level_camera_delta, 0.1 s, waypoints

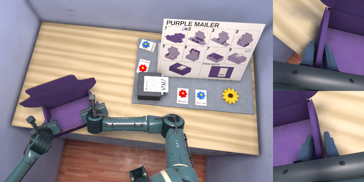R -209 990 252, -22 79 57, 93 0 36, 26. L -415 993 174, -23 80 56, 93 1 36, 19. Base. Camera 1026, 0 95 31, 100 1 0

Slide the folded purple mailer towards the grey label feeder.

R503485492501500500510 L500500501500500501481 B500500500
